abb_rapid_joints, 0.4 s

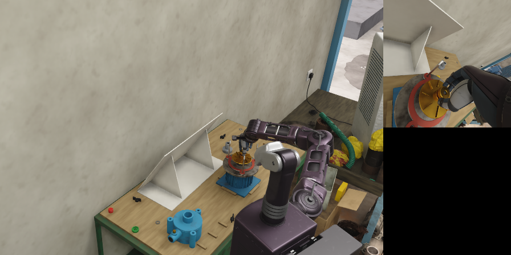R joints 109 63 -119 88 65 -60 66, 564 -398 187, -1 0 -100, 85 -53 -1, 23, tips 11 21 104, 18 57 105, 3 55 104, -11 53 102, -23 54 91. Torso joints 743. Base. Camera -449 673 1238, 66 -51 -54, -59 -81 5
MoveAbsJ [109.0,63.0,-118.8,88.3,64.9,-60.4,66.4], vmax, fine, tool0;
g_MoveTo 22.9;
Set_thumb [11.3,20.8,104.2];
Set_index [17.9,57.4,105.4];
Set_middle [2.7,55.4,104.4];
Set_ring [-10.7,52.6,102.3];
Set_little [-22.9,54.2,91.3];
Set_torso [742.7];
Set_base [0.0,0.0,0.0];

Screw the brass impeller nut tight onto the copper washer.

MoveAbsJ [104.3,67.2,-112.7,76.8,101.8,-45.8,-7.6], vmax, fine, tool0;
g_MoveTo 24.9;
Set_thumb [10.6,20.1,104.0];
Set_index [18.1,58.6,105.3];
Set_middle [2.7,56.9,104.4];
Set_ring [-10.7,57.3,102.3];
Set_little [-22.8,58.0,91.3];
Set_base [-0.1,0.0,0.0];
